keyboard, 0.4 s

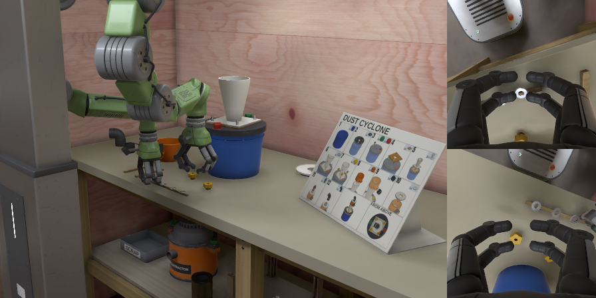R -86 521 1622, 0 100 0, -90 0 44, 24, tips 18 -20 131, 18 20 131, -18 20 130, -18 -20 131. L -245 588 1703, 0 100 0, -40 0 91, 11, tips 18 14 131, 18 -13 130, -18 -15 132, -18 15 132. Base. Camera 594, 0 27 96, 100 0 0

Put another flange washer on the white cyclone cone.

R> a1 r1 s1 L> d3 r26 w3 e1 middle 0 1 -1 ring 0 -2 -1
